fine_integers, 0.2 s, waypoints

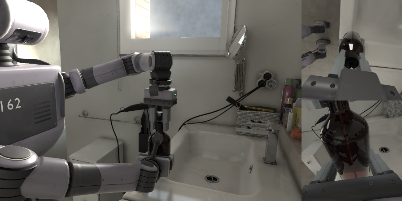R 465 224 923, -15 97 -20, 99 15 1, 72. L 467 223 1034, 0 3 -100, 100 -6 0, 32. Camera 699 -454 1258, -36 91 -19, 93 37 1
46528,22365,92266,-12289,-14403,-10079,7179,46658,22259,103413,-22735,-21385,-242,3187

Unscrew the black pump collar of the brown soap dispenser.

46428,22484,92291,-12311,-14380,-9989,6234,46586,22142,103513,-17102,-26340,-312,0
